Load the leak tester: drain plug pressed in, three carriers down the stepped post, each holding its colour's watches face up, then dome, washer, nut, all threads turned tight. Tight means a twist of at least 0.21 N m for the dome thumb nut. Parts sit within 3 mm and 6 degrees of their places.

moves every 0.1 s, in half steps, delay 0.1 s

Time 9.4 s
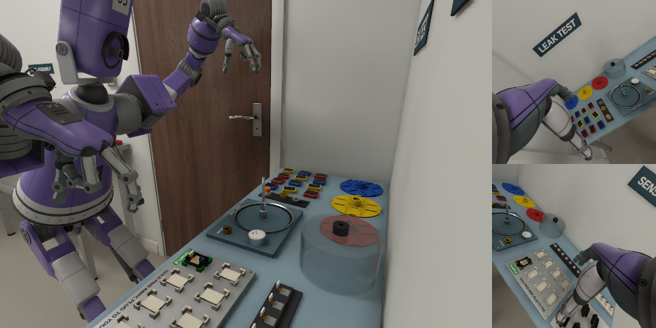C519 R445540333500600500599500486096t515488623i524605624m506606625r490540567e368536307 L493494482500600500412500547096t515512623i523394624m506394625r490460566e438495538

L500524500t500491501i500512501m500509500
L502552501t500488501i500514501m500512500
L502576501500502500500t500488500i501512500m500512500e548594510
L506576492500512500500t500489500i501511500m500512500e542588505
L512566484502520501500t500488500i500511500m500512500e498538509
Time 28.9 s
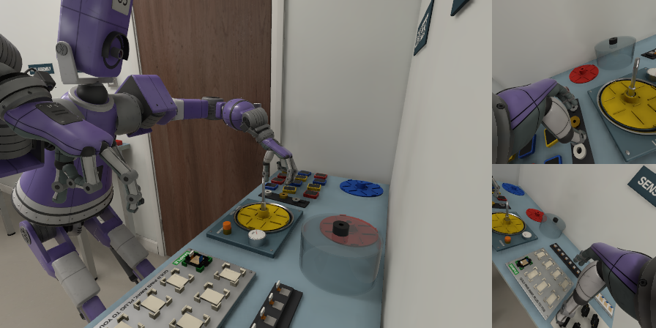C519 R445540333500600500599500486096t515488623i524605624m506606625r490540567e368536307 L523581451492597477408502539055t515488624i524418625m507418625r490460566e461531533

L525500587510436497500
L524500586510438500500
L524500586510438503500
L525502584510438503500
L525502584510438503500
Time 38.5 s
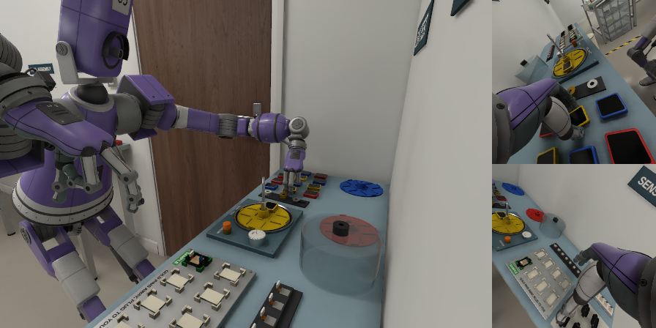C519 R445540333500600500599500486096t515488623i524605624m506606625r490540567e368536307 L535595465500600500527500596036t515481625i524430626m506430626r490460566e477547512

L497478498t501484496i499507498m500507497
L485456480500502500500t501486497r500500497
L468440459500506500500t501485497i499509498m499508498r500500497
L448448433500510500500r500500497
L431466414500512500500r500500497
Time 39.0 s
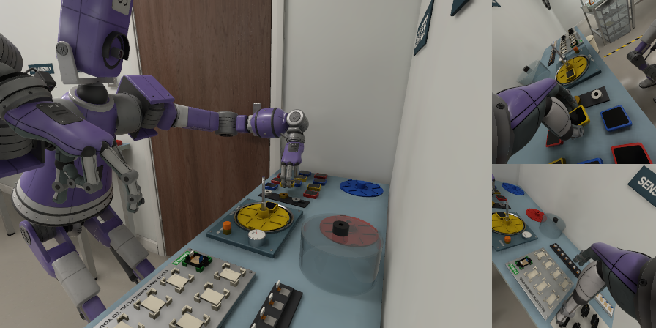C519 R445540333500600500599500486096t515488623i524605624m506606625r490540567e368536307 L530585459501600500530499595033t515479624i523430625m506430625r490460561e477545514

L426486407500512500500e501506496
L424496406499514502500i500508499r500499497e507510485
L422500402499514502500e513514474
L427502406499512502500
L432510415499512502500r500499499
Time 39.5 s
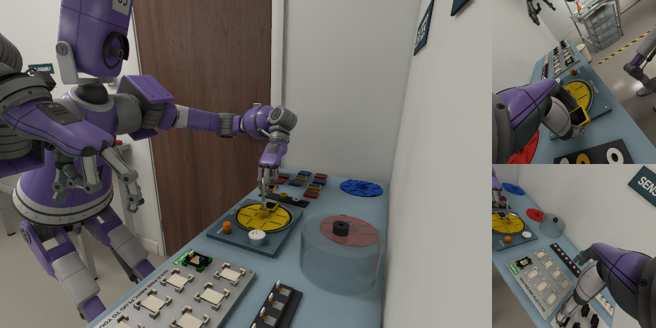C519 R445540333500600500599500486096t515488623i524605624m506606625r490540567e368536307 L510582433501600501541499591033t515479624i524431626m506431625r490459557e479548508

L442516428497510500500
L465522451497506500500
L484524475i499508498r499499499
L495516493
hold
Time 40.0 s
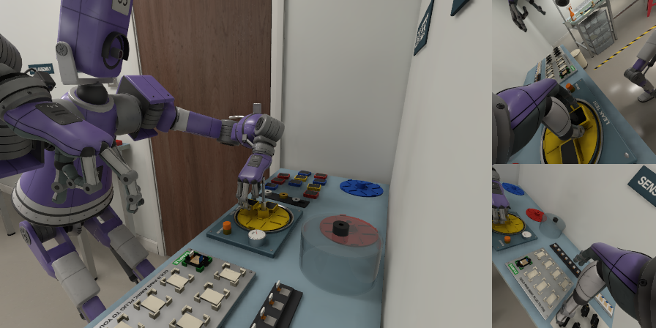C519 R445540333500600500599500486096t515488623i524605624m506606625r490540567e368536307 L499587419500600500547500588033t515479624i524431626m506431625r490457556e480553503

hold
hold
hold
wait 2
L500504500
L498510499
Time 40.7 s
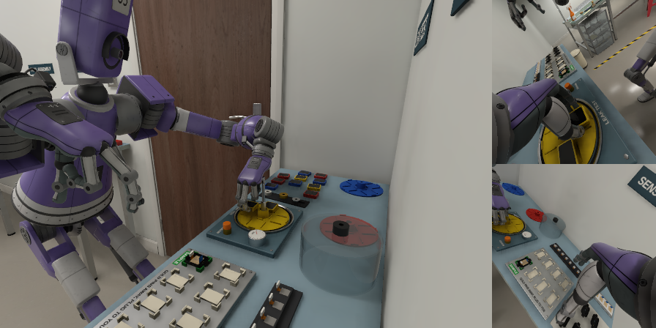C519 R445540333500600500599500486096t515488623i524605624m506606625r490540567e368536307 L499587419500600500547500588033t515479624i524431626m506431625r489457555e480553503

L498514499
L501512498
L501508498
L500506500
hold
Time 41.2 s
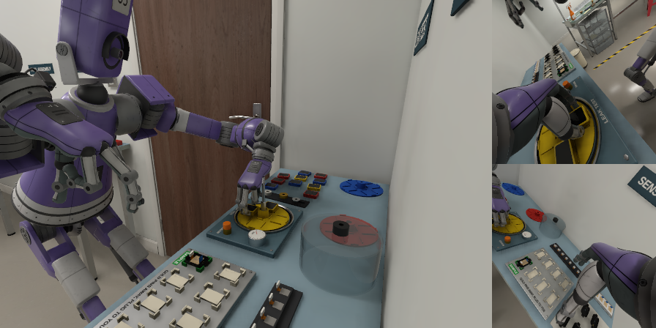C519 R445540333500600500599500486096t515488623i524605624m506606625r490540567e368536307 L499590419500600500547500588033t515479625i524431626m506431625r489457555e480554503

hold
L500500500t500492499i500504499m500504499
L500498500t500499500i500501500m500501500
L500498500t500501500i500499500m500499500
L500496500t500501500i500498500m500498500
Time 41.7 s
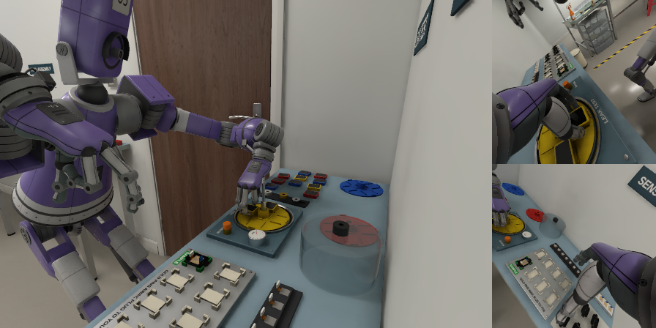C519 R445540333500600500599500486096t515488623i524605624m506606625r490540567e368536307 L499589419500600500547500588036t515481625i524430626m506430626r489457555e480554503

L500490500t500501500i500497500m500498500
L500478500t500502500i500497500m500497500
L500452500t500507500i500491500m500491500r500501504
L502426501t500507500i500490500m500490500r500501505
L505414504500492500500r500501506
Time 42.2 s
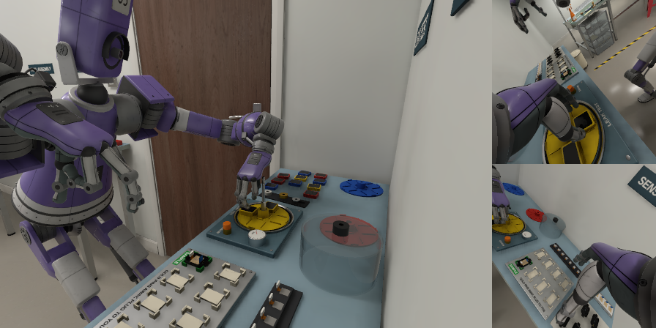C519 R445540333500600500599500486096t515488623i524605624m506606625r490540567e368536307 L499579419501600500547500588051t515487625i524421626m506421626r489458559e482551502

L511410509500482500500r501501505e511460506
L522418520500464500500r501501505e503456522
L533432529500448500500
L538458533499440502500
L541482535500436500500t500499500
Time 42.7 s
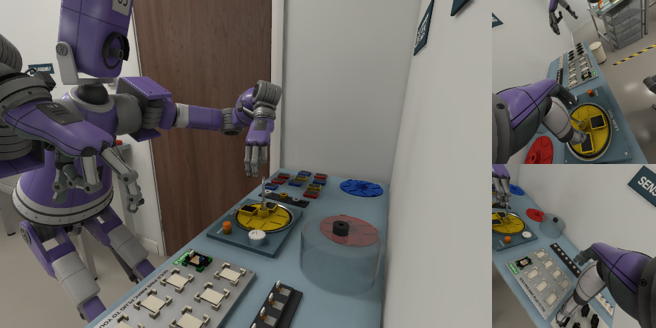C519 R445540333500600500599500486096t515488623i524605624m506606625r490540567e368536307 L506560425500600500511500599056t515489625i524418626m506418626r490459565e481541509

L542496534500436500500r500500501
L541500532500436500500
L539502534500438500500
L539500534500438500500
L539500534500436500500
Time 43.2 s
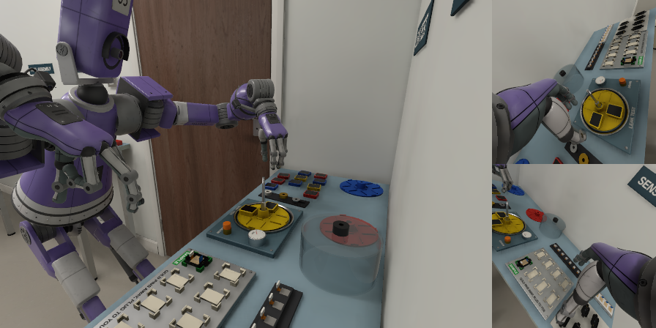C519 R445540333500600500599500486096t515488623i524605624m506606625r490540567e368536307 L517559435500600500452500588055t515488625i524418626m506418626r490459566e475537518

L541500535500436500500
L541500535500436500500
L539500534500434500500
L539500534501436498500e506496492
L541500532501438498500e510496488
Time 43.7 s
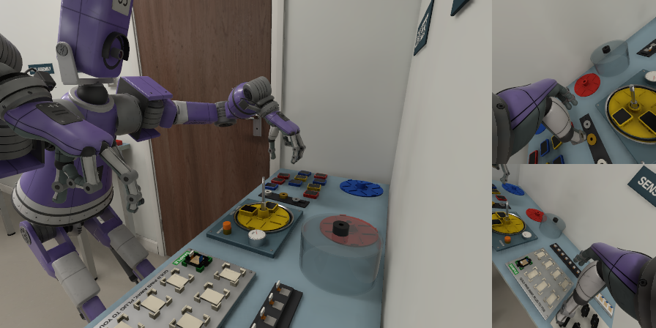C519 R445540333500600500599500486096t515488623i524605624m506606625r490540567e368536307 L528559444500600500410500543055t515488625i524418626m506418626r490459566e475536519

L541500532500438500500
L541500532500434500500
L539500534500436500500
L539500534500436500500
L541502535501436498500
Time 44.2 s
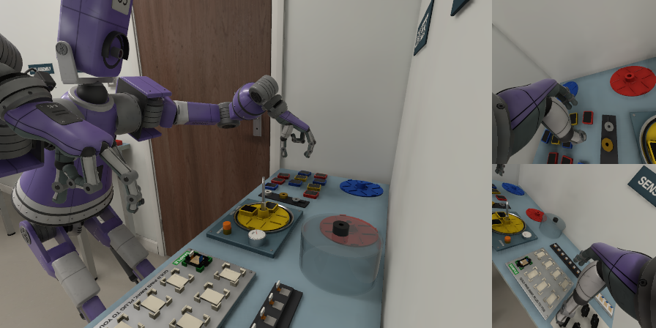C519 R445540333500600500599500486096t515488623i524605624m506606625r490540567e367536307 L539559454499600499401499484055t515488625i524418626m506418626r490459566e480537512

L541506532503436500500
L541524532502436501500
L541546532500436500500e517512463
L539572534501436498500
L539586534501438498500
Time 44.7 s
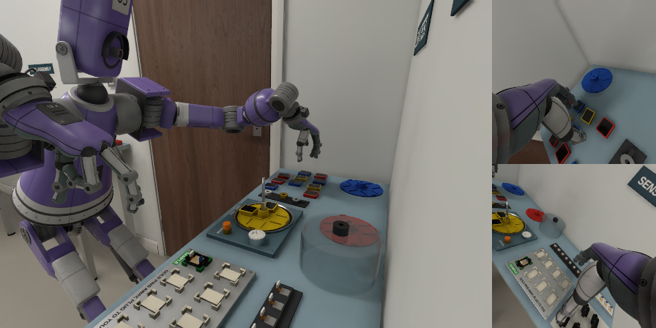C519 R445540333500600500599500486096t515488623i524605624m506606625r490540567e368536307 L551569463500600500429500429055t515488625i524418626m506418626r490459566e485541501

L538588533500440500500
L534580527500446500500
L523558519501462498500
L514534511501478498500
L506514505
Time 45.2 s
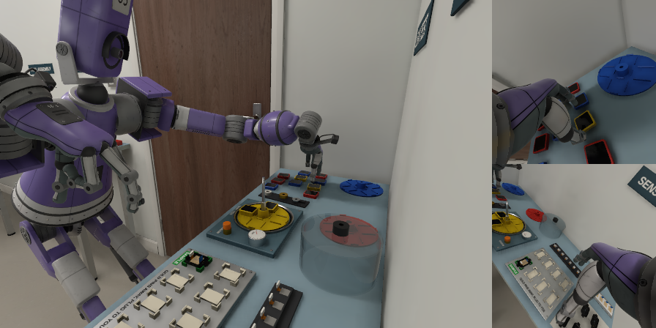C519 R445540333500600500599500486096t515488623i524605624m506606625r490540567e368536307 L558586470500600500465500406055t515488625i524418626m506418626r490459566e488547489

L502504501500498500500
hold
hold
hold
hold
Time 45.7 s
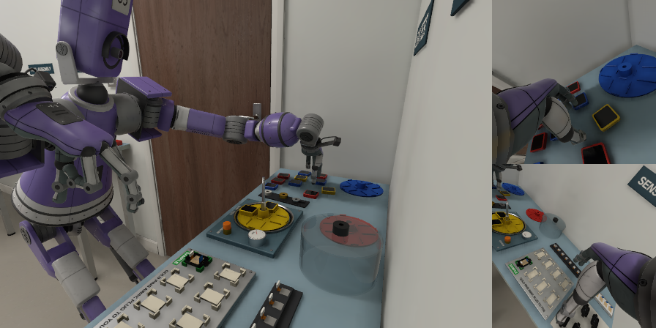C519 R445540333500600500599500486096t515488623i524605624m506606625r490540567e368536307 L558587470500600500466500406055t515488625i524418626m506418626r490459566e488547489

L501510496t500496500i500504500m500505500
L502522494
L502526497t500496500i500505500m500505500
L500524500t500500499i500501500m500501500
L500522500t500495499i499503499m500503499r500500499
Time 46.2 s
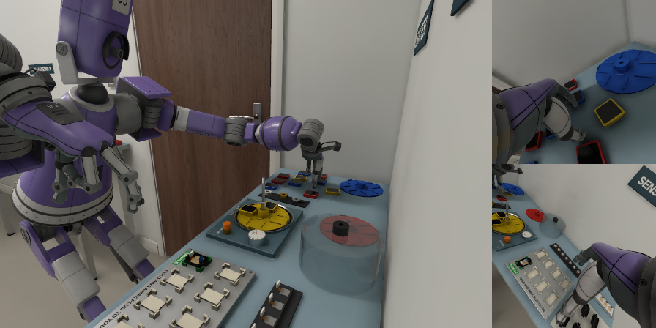C519 R445540333500600500599500486096t515488623i524605624m506606625r490540567e368536307 L559592469500600500466500406046t515484625i524423626m506423626r490459566e487549488

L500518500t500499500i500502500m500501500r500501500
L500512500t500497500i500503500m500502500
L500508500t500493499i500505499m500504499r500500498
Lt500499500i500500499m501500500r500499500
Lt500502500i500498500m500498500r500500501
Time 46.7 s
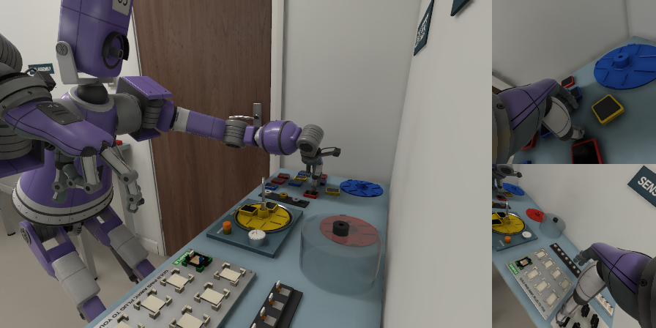C519 R445540333500600500599500486096t515488623i524605624m506606625r490540567e368536307 L559595470500600500466500406036t515478624i524427625m506427625r490460565e487550487

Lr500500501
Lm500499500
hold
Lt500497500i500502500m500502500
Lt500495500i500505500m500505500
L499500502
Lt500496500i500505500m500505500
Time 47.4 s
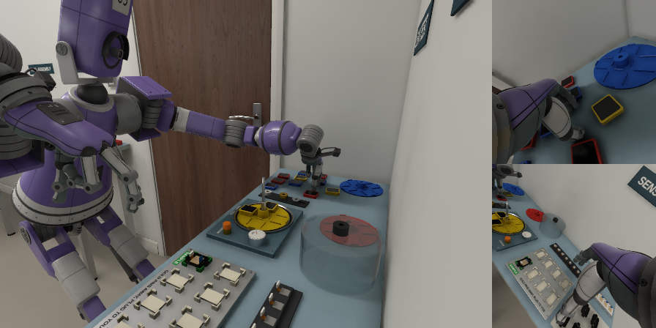C519 R445540333500600500599500486096t515488623i524605624m506606625r490540567e368536307 L559595469500600500466500406036t515478624i524428625m506428625r490460566e487550488

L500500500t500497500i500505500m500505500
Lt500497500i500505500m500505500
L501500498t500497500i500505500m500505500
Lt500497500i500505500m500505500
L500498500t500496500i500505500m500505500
